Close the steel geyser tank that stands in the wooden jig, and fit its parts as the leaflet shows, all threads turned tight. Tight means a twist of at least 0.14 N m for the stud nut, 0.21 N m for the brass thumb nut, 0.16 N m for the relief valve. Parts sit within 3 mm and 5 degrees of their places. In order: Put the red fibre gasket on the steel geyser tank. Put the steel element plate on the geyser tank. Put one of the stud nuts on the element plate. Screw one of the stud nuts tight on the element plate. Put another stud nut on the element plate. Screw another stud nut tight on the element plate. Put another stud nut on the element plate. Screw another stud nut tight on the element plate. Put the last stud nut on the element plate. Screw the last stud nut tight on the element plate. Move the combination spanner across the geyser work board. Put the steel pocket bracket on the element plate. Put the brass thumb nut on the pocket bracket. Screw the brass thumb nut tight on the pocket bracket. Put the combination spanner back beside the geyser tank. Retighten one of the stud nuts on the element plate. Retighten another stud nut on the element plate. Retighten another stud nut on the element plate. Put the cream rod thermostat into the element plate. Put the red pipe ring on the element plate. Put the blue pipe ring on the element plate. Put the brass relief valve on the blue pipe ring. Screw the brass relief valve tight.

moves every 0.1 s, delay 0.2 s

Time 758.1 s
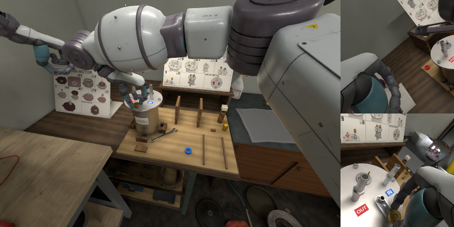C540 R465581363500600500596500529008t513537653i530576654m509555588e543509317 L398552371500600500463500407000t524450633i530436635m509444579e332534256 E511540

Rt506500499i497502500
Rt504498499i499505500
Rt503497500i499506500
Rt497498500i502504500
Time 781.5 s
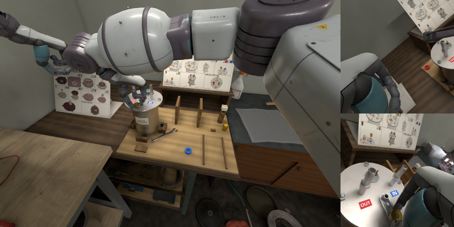C540 R465582364501600500589500546011t520535653i524577655m509556578e547509317 L398552371500600500463500407000t524451633i528435635m509446585e332534256 E511540

Rt505527491i505474490
R500501500500506501500i504474490
R500501500500513501500
R500501501500516500500
R500500500500516500500
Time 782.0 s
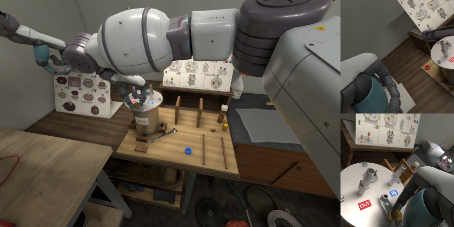C540 R465582364500600500591500541011t520535653i524577655m509556578e546510318 L398552371500600500463500407000t524452633i528435635m509446585e332534256 E511540

R500500499500510500500
hold
R500500499499501500500t508527491
hold
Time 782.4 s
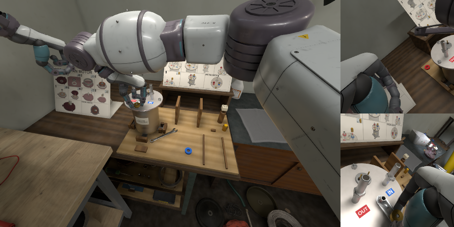C540 R465582364500600500597500525011t518535653i524576655m509556578e543513318 L398552371500600500463500407000t524452633i528435635m509446585e332534256 E511540

hold
R500500500500505500500e497498499
R500500500500509500500e493498499
R500500500500507500500
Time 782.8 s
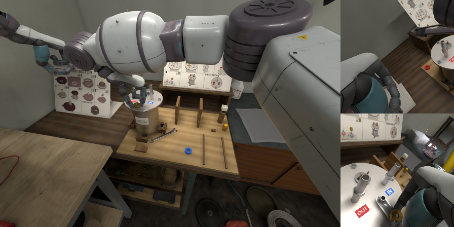C540 R465582363500600499597500524011t519535653i524576655m509556578e543513318 L398552371500600500463500407000t524452633i528435635m509446585e332534256 E511540

R500500500500503500500
Rt509527492
hold
R500500500500501500500
R499500500500504500500e495497499
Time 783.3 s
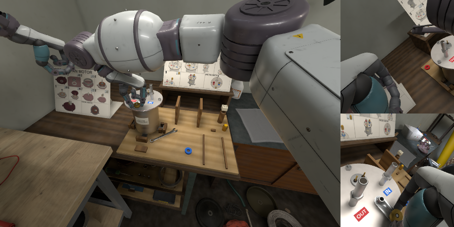C540 R465582363500600500599500516010t519535653i524576655m509556578e541512318 L398552371500600500463500407000t524452633i528435635m509446585e332534256 E511540

R499500500500507500500e494495498
R500500500500506500500
Rt510527492i504475491
Li501501500
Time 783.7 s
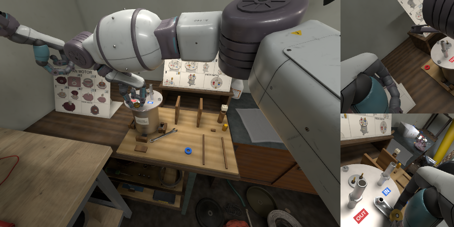C540 R465582363500600500600500509010t518536653i524576655m509556578e539511317 L398552371500600500463500407000t524452633i528435635m509446585e332534256 E511540

hold
R499500500500501500500
R499500500500504500500e496498499
R500500500500506500500t511527491e496495498
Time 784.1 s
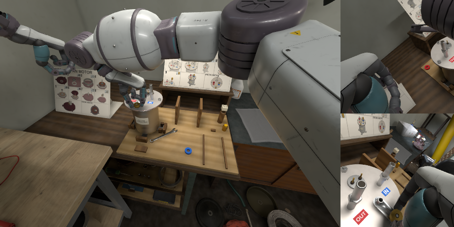C540 R465582363500600500600500509010t519536653i524576655m509556578e539511317 L398552371500600500463500407000t524452633i529435635m509446585e332534256 E511540

R500500500500505500500
hold
hold
R500500500500501501500
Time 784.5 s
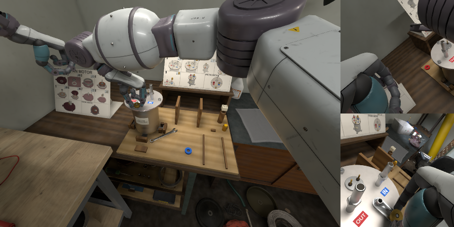C540 R465582364500600500600500503010t519536653i524576655m509556578e538510317 L398552371500600500463500407000t524452633i529435635m509446585e332534256 E511540

hold
Rt509521494i503481493
Rt503507498i501494498
Rt500499500i500501500
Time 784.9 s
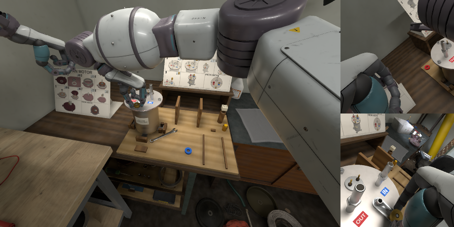C540 R465582364500600500600500503011t518535653i524577655m509556578e538510317 L398552371500600500463500407000t524452633i529435635m509446585e332534256 E511540

hold
Rt501500500
Rt501500500i500501500
Rt501497500i500502500
Rt502494500i499508500m500498503
Rt502492500i498510499m500498509
Rt502496500i499507499m500498509
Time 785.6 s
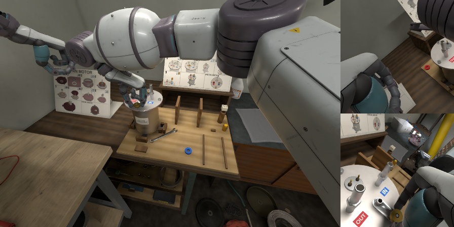C540 R465582363500600500600500502016t519532653i523580655m509556578e538510317 L398552371500600500463500407000t524452633i529435635m509446585e332534256 E511540

Rt501499500m500500508
Rt501501500m500501506
Rm500500503
Rm500500503
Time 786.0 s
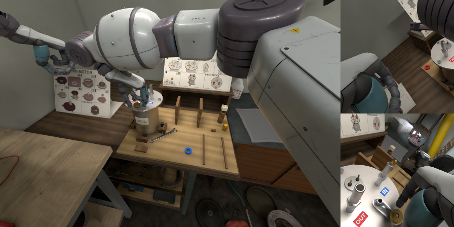C540 R465582363500600500600500502024t521527653i522589654m509554590e538510317 L398552371500600500463500407000t524452633i529435635m509446585e332534256 E511540

hold
Li499502499
hold
Li500502499
hold
R500500500500499500500t500501500
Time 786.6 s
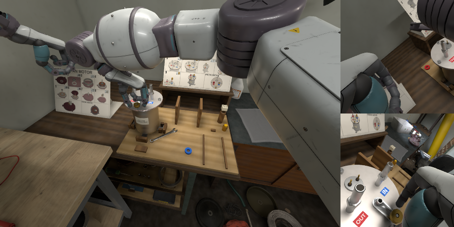C540 R465582363500600500600500502024t521527653i522589654m509554593e538510317 L398552371500600500463500407000t524452633i528435635m509446585e332534256 E511540

R500500500500496500500t500503500i500497500
R500499500500491500500
R500499500500486499500
R500500500500483499500t500505499i500496499m500500499 Li500501499
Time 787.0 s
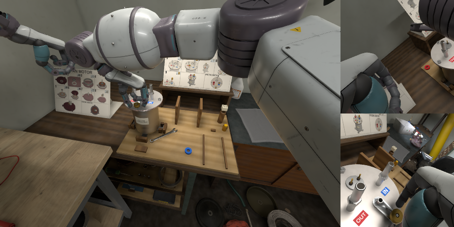C540 R465582363500600500600500509020t521530653i522587654m509554593e539510317 L398552371500600500463500407000t524452633i528435635m509446585e332534256 E511540

R500500500500482500500t500500501i500501500m500501500e513500501
R500499500500482500500t500501500i500499500e516507503
R500500500501484500500t501508498i501492499m500500498
R500500500501486501500t500499500i500500501m500500501
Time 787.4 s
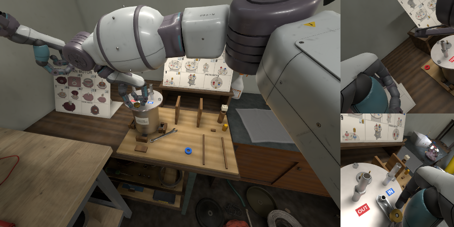C540 R465581363501600499595500531018t521532653i523586654m509554592e542509317 L398552371500600500463500407000t524452633i528435635m509446585e332534256 E511540

R500500500500488500500t500504499i500499500m499500500
R500500501500491500500t499496501i499504501m500500501
R500500500
Rt500496501m500500501
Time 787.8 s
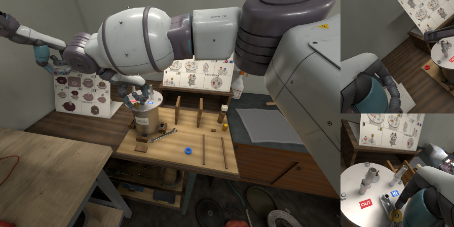C540 R465582364501600500587499549015t522534653i523583654m508554592e547509317 L398552371500600500463500407000t524452633i528435635m509446585e332534256 E511540

R500500500t500499500
hold
Rt500503500i500498500
Rt500505500i501495500
Rt500505500i501495500
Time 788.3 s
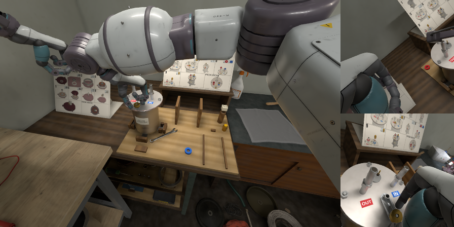C540 R465582364500600500586500551018t521531653i522585655m508554593e548509317 L398552371500600500463500407000t524452633i528435635m509446585e332534256 E511540

Rt500505500i501495500
Rt500499500i500495500
Ri500495500
Rt500507498i500495498m500500499
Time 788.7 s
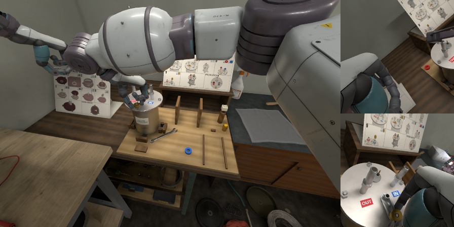C540 R465582364500600500586500551013t521534654i523579655m508554593e548509317 L398552371500600500463500407000t524452633i528435635m509446585e332534256 E511540

Rt501519495i502486495m500500496
Rt503528492i504478492
Rt503528491i504476491m500500496
Rm500500496
Rm500500496
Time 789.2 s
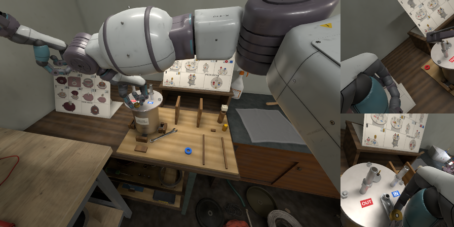C540 R465582364500600500586500551009t521536653i524578654m508554589e548509317 L398552371500600500463500407000t524452633i528435635m509446585e332534256 E511540

Rm500500496
Rm500500496
hold
Rm500500496 Li501500500
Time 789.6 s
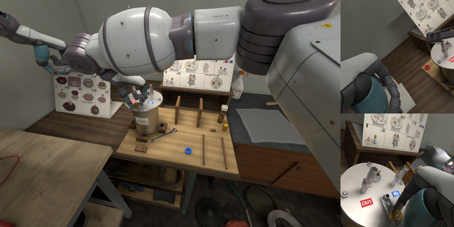C540 R465582364501600500586499551009t521536653i523578654m509555584e548509317 L398552371500600500463500407000t524452633i528435635m509446585e332534256 E511540

hold
hold
R500500500500507500500t504527491m500501498
R501500500500514500500
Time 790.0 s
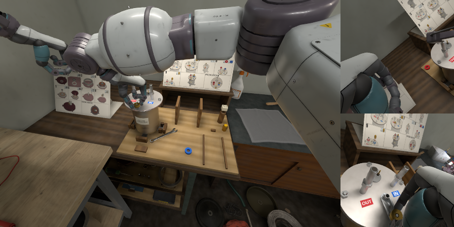C540 R465582364501600500586499551009t521536653i523578654m509555580e548509317 L398552371500600500463500407000t524452633i529434635m509446585e332534256 E511540

R501500500500517500500 Li499501500
R501500500500518500500e487506501
R501500499499518500500
R501500498499517500500e488500499
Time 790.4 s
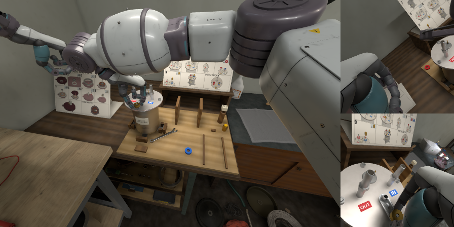C540 R465582364500600500594500534010t518536653i524577654m509556578e544512317 L398552371500600500463500407000t524452633i528434635m509446585e332534256 E511540

R501500498500511500500t509527491
hold
Li500502499
hold
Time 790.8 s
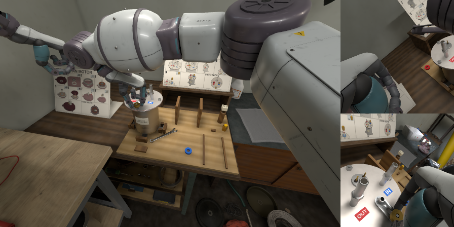C540 R465582363500600500599500515010t517537653i524577654m509556578e540512317 L398552371500600500463500407000t524452633i528434635m509446585e332534256 E511540

R500500500500501500500t510527491
R500500500500507500500e495495498
R500500500500511500500e491492497
R499499500500509500500
R500500500
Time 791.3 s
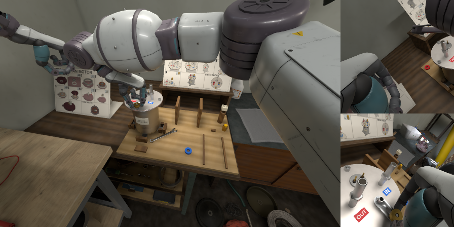C540 R465582363500600500600500509009t518537653i524577654m509556578e538510317 L398552371500600500463500407000t524452633i528435635m509446585e332534256 E511540

hold
hold
R500500500500506500500e496499499
R500500500500510500500e492496498
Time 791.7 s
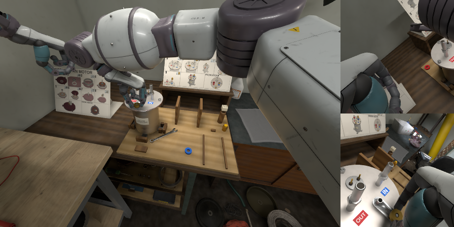C540 R465582363500600500600500504009t518537653i524577654m509556578e538510317 L398552371500600500463500407000t524452633i528435635m509446585e332534256 E511540

R500500500499508500500t511527491i504477492
hold
hold
R500500500500505500500e496498499
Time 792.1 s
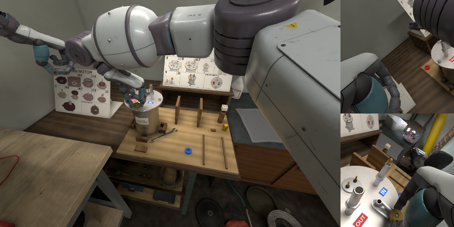C540 R465581363501600500600499495009t517537653i524577654m509556578e536509316 L398552371500600500463500407000t524452633i528435635m509446585e332534256 E511540

R500500500500509500500t513527491e494496498
R500500501500507500500
hold
hold
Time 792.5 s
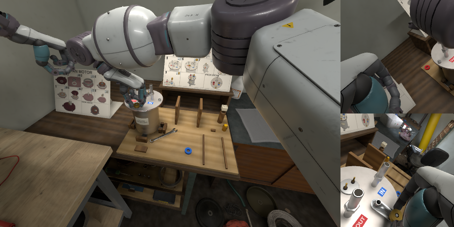C540 R465582363501600500599499489009t517537653i525577654m509556578e534508316 L398552371500600500463500407000t524452633i528435635m509446585e332534256 E511540

R500500500500505501500t514527491
R500500500500508500500e497498498 Li501501499
R500500500500506500500
Rt515527491
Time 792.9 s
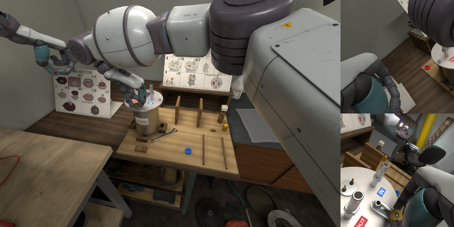C540 R465582363500600500599500483009t517537653i525577654m509556578e533508316 L398552371500600500463500407000t524452633i528435635m509446585e332535256 E511540

hold
hold
Rt512521494i501483494
Rt504507499i500494499
Rt500499500i501500500
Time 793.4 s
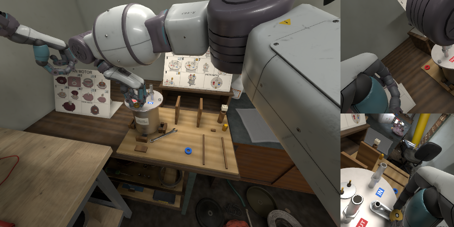C540 R465581363500600500598500481010t517537653i524577654m509556578e533507315 L398552371500600500463500407000t524452633i529435635m509446585e332534256 E511540

R500500500i500501500
Rt501500500
Rt501500500i499501500
Rt501498500i500502500
Rt502493500i499507500m500499504
Rt504492500i498510500m500499507
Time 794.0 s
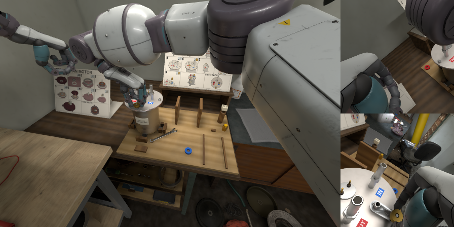C540 R465581363500600500598500480013t516534653i524580655m509556578e533508315 L398552371500600500463500407000t524452633i529435635m509446585e332534256 E511540

Rt503495500i498506500m500501508
Rt502499500m500500508
Rm500500507
Rt501501500m500499505
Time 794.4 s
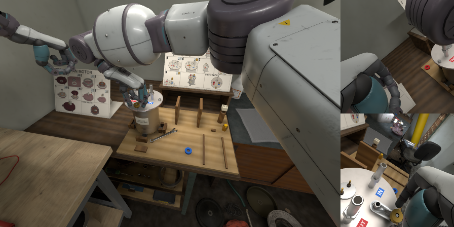C540 R465581363500600500598500480024t520527653i523589655m509555585e533508315 L398552371500600500463500407000t524452633i529435635m509446585e332534256 E511540

hold
hold
Rm500500501
hold
hold
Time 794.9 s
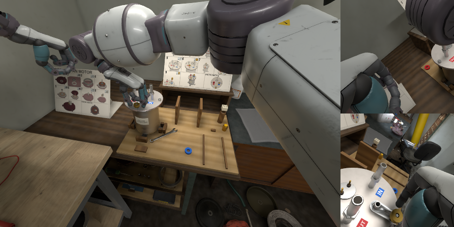C540 R465581363500600500598500480023t521528653i522589655m509554593e533508315 L398552371500600500463500407000t524452633i529435635m509446585e332534256 E511540

Rt500503500i500496500
Rt500504500i500495500 Li500502500
Ri500495500
Rt501503500i501495500
Rt501503500i501495500
Rt500503500i501495500 Li500501499
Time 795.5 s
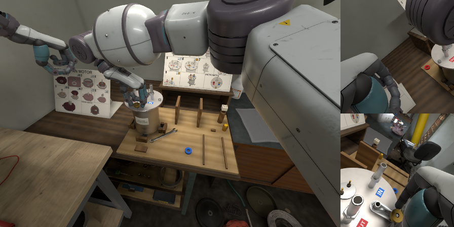C540 R465581363500600500598500480016t521532653i523583655m509554593e533508315 L398552371500600500463500407000t524452633i528435635m509446585e332534256 E511540

Rt500503500i500495500
Rt500499500i500499500
Rt500508498i501490497m500500498
R500500500t501519495i503481493m500499496
Rt502526492i504474490
Rm500500496
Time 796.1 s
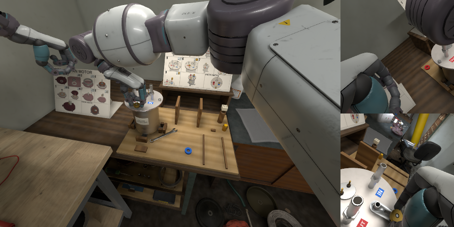C540 R465581363500600500598500480012t522534653i523579655m509554593e533508315 L398552371500600500463500407000t524452633i528435635m509446585e332534256 E511540

Rm500500496
Rt503522493i504478492m500500496
Rt503524493i504477492m500500496
Rt503525492i505475491m500500496
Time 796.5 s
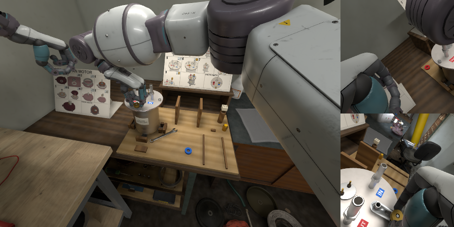C540 R465582363500600500598500480009t521536653i524577654m509554587e533508315 L398552371500600500463500407000t524452633i528435635m509446585e332534256 E511540

Rt502522493i503478492m500500496
Rt502519494i502480493m500500496
Rt502521494i502479493m500501497
Rt503524493i504477492
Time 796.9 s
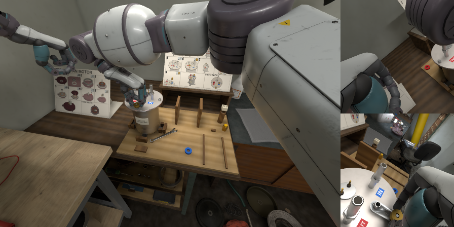C540 R465582363500600500598500480009t522536653i524577654m509554581e533508315 L398552371500600500463500407000t524452633i528435635m509446585e332534256 E511540

R499492499t503525492i504476491m500502499
R499481499e498483494
R502476498501497500500i504475491e502475492
R504482494502492500500e510483496
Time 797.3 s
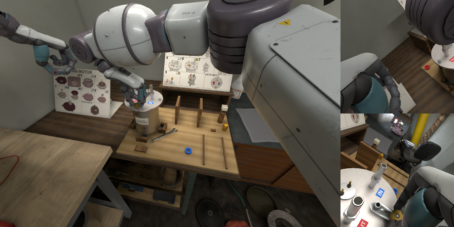C540 R465581363500600500598500480010t522536653i524577655m509555579e533507315 L398552371500600500463500407000t524452633i528435635m509446585e332534255 E511540

R509495494502488500500t501512496i502487495e521498502
R511506495501486500500t498489504i497511504m500498514e523504504
R508508498501491500500t498492504i498508504
Rt499497503i499505503
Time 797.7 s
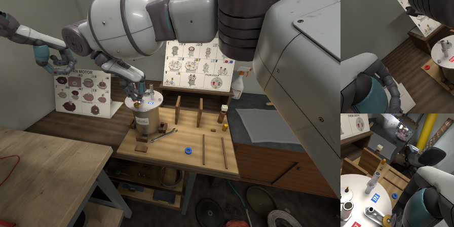C540 R467575362500600502600500493000t523549650i526564651m509556579e539502315 L397552371500600500463500407000t524452633i528435635m509446585e332535256 E511540

Rt500503501i500498501
Rt500505500i500496500
R500500500t500505500i501495500
Rt500505500i501495500
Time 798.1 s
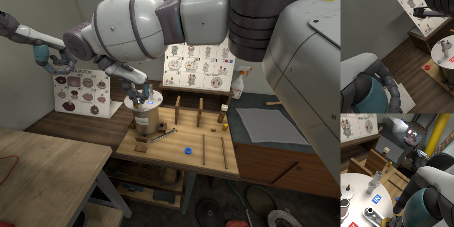C540 R468576361500600503600500498000t521544653i524571655m509554592e540502314 L398552371500600500463500407000t524452633i528435635m509446585e332534256 E511540

Rt500504500
R501498499500498500500t500506498i501493498
R503495497501495500500t501515495i502484494m500500497
R507498495502491500500t501507498i501492498m500499496e515499501
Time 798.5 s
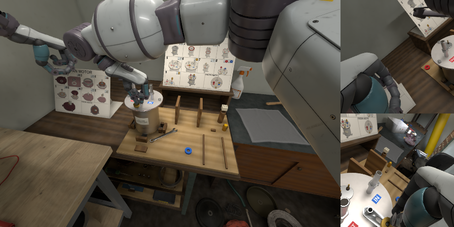C540 R468576361500600503600500498000t521549654i525566656m509554592e541501314 L398552371500600500463500407000t524452633i528435635m509446585e332534256 E511540

R510504494502487499500t501503499i501496499m500500496e522509504
R512511494502485499500i501497499m500500496e524510504 Li500501499
R512513495502484499500t501502499i501497499m500500496
R512513494502483499500t500503499i500499500m500501498e524504501
